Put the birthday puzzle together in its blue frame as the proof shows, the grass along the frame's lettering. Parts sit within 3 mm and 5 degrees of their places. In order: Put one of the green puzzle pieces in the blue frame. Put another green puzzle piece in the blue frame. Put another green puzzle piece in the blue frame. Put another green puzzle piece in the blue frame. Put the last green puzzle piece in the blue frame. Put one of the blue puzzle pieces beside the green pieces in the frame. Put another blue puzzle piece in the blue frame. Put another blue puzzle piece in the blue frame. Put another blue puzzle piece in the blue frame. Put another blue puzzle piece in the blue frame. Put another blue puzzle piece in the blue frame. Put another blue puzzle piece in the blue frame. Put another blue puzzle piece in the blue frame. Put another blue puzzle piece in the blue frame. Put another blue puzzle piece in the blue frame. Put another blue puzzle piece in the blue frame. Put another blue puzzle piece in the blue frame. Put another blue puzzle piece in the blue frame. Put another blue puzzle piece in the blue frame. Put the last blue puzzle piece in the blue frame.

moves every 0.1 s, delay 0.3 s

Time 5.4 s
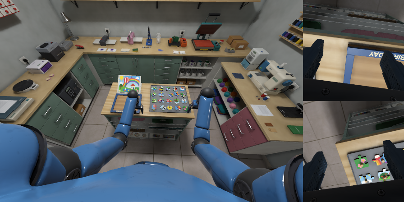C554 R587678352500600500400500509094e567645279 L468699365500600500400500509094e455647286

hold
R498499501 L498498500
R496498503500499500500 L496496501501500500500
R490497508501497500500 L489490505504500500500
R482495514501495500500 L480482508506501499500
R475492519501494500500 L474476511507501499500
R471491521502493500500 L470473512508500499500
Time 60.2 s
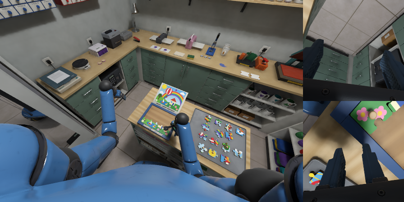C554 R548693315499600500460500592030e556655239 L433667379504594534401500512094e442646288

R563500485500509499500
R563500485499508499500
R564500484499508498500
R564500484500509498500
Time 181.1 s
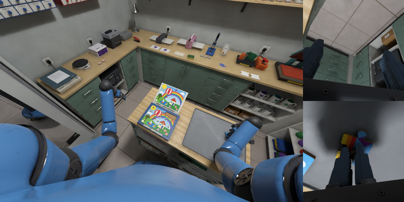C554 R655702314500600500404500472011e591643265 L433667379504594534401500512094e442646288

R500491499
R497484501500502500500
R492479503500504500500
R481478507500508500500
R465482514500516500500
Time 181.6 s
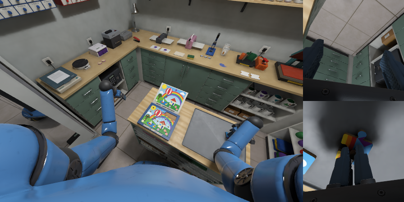C554 R655700314500600500404500472010e591643265 L433667379504594534401500512094e442646288

R452489519500522500500
R444495521500525501500
R441499522500526501500
R440501522500527501500
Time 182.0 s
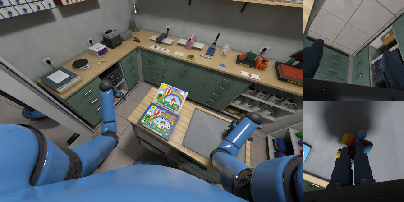C554 R646691317501600500401501487010e586645265 L433667379504594534401500512094e442646288

R440501522500527501500
R440500522500527501500
R441500522500527501500
R441500522500527501500
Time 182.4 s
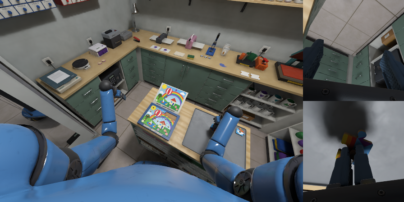C554 R621690327501600500403501526010e575649264 L433667379504594534401500512094e442646288

R440500523500527501500
R440500523501527500500
R441500523501527500500
R441501523500527501500
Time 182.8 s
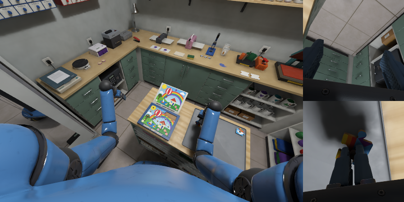C554 R595690336501600499422501562010e566651265 L433667379504594534401500512094e442646288

R440500523500527501500
R440500523501527501500
R443501522501525501500
R448502520500523501500
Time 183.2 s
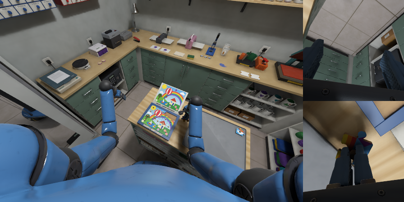C554 R569690346501600499453501588010e559650269 L433667379504594534401500512094e442646288

R459505515500518500500
R476509509501511500500
R489511505501505501500
R497509501
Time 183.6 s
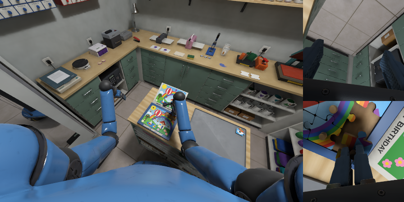C554 R544691355500600499489501599010e552646277 L433667379504594534401500512094e442646288

R500506500
hold
hold
hold
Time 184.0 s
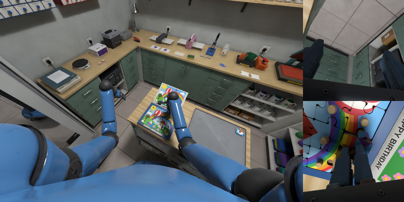C554 R538695358500600500500500600010e550645279 L433667379504594534401500512094e442646288

R500501500500499500500
R500502500500498500500
R500504500
R500505499
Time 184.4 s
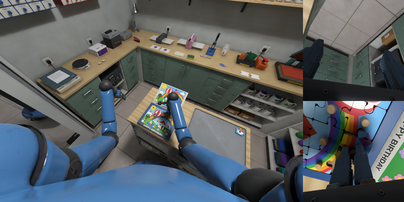C554 R538696358500600500500500600010e550645279 L433667379504594534401500512094e442646288

R500506499
R500506500
R500503500
hold
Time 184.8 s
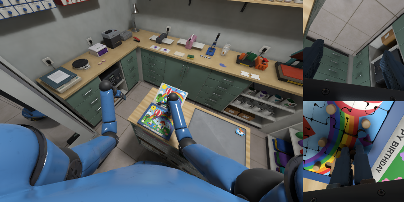C554 R538697358500600500498500600010e550645279 L433667379504594534401500512094e442646288

hold
R500500500500500500520
hold
hold
hold
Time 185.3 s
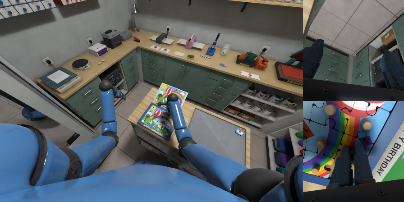C554 R538699358500600500498500600010e550645279 L433667379504594534401500512094e442646288

hold
hold
R500498499
R500495499
R503491499
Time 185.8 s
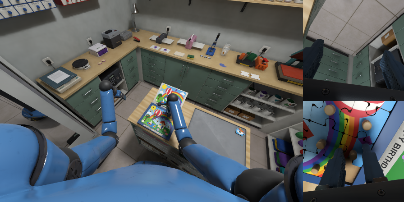C554 R538699358500600500498500600030e550645279 L433667379504594534401500512094e442646288

R508488498
R521488494500502500500
R539490490500503500500
R553494486500503500500
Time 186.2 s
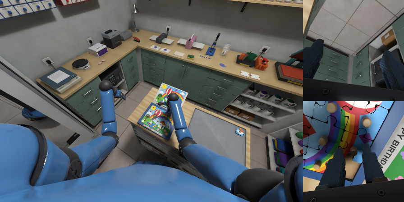C554 R539696358500600500498500600030e550645279 L433667379504594534401500512094e442646288

R561498484500504500500
R564500483499505500500
R564500483499505499500
R564500483500504499500
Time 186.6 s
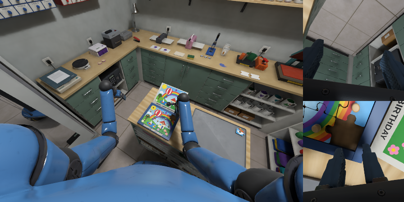C554 R557693353499600500502500600030e555647275 L433667379504594534401500512094e442646288

R564500483500504499500
R564500483500504499500
R565500483500504499500
R565499483500505499500
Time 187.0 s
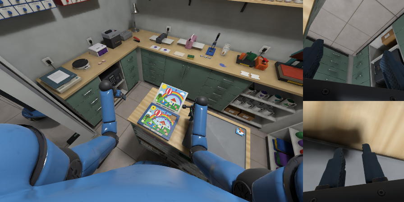C554 R585693345499600500509500600030e563649270 L433667379504594534401500512094e442646288

R565499484500505500500
R565500484500504500500
R564500483499504499500
R564499483499504499500
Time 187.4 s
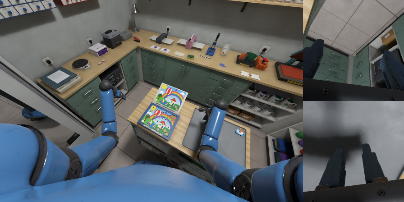C554 R614693338499600500516500599030e573648270 L433667379504594534401500512094e442646288

R565499484500505499500
R564500483500505499500
R564501483500504499500
R562503485500504499500
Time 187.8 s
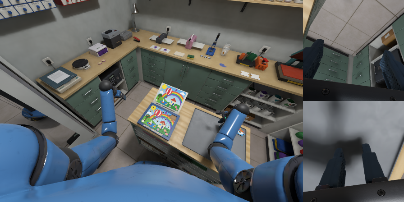C554 R642693330499600500522501597030e586643272 L433667379504594534401500512094e442646288

R557506486500504499500
R543507489500503499500
R525505494
R511503498
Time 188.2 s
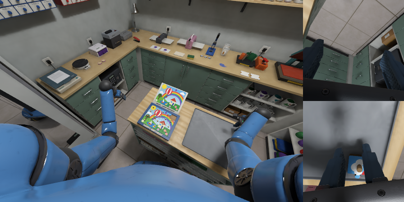C554 R670694323499600500529501596030e604632276 L433667379504594534401500512094e442646288

R503501500
hold
hold
hold
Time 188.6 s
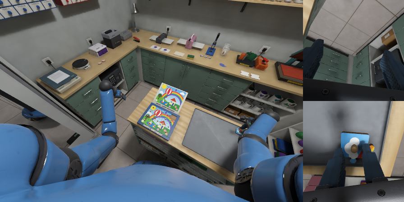C554 R679696321500600500531501595030e614622278 L433667379504594534401500512094e442646288

R501506501
R500511501
R499511500
R500509500
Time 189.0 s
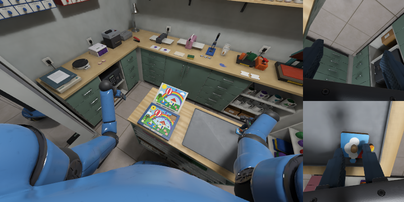C554 R680697321500600500531500595030e614622278 L433667379504594534401500512094e442646288

R500505500
hold
hold
hold
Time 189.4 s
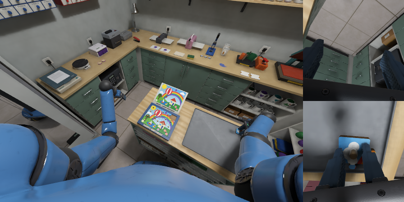C554 R680701321500600499531501595030e616619279 L433667379504594534401500512094e442646288

R500500500500500500470
hold
hold
hold
hold
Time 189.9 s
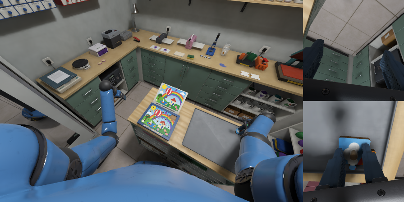C554 R680702321500600500531500595030e616619279 L433667379504594534401500512094e442646288

hold
R500497500
R500491500
R498484500500499500500
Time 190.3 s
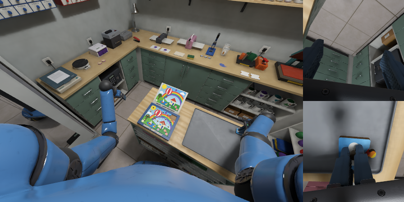C554 R680702321500600500531500595010e616619279 L433667379504594534401500512094e442646288

R492479501500495500500
R480479505500486500500
R463482508500475501500
R450488511500466501500
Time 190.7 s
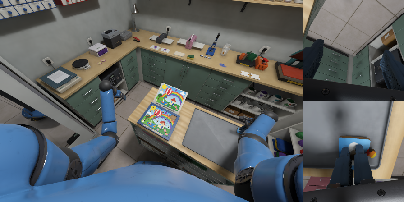C554 R679697321500600500529500596010e614621278 L433667379504594534401500512094e442646288

R443495513500461500500
R441500514500459500500
R440501514499458501500
R440501514499458501500
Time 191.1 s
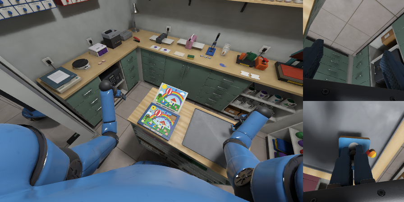C554 R662690325501600500488500599010e602633275 L433667379504594534401500512094e442646288

R440501514500458501500
R440501514500458501500
R440500514500458501500
R440500514500458500500
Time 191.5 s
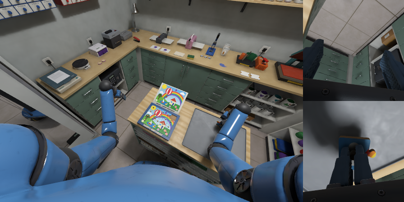C554 R636690331501600500432501573010e586643272 L433667379504594534401500512094e442646288

R440500514500458500500
R440500514500458501500
R441500514500459501500
R441500514500459501500
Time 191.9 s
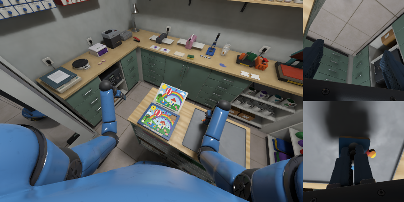C554 R609690337501600500402501518010e573648269 L433667379504594534401500512094e442646288

R440500514500458501500
R440500514500458500500
R441500514500459500500
R444501514500461501500
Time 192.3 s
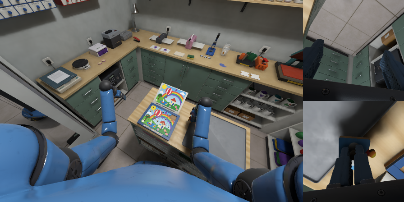C554 R583690344500600500410500456010e564650268 L433667379504594534401500512094e442646288

R449502512500464501500
R460505509500473501500
R477509506500484501500
R490510502500492500500
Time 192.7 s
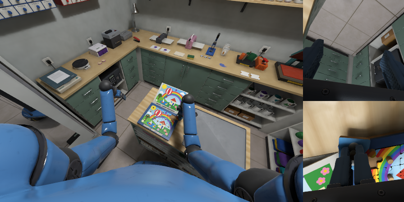C554 R558691349500600500453500412010e557649271 L433667379504594534401500512094e442646288

R497508500
R500505500
hold
hold
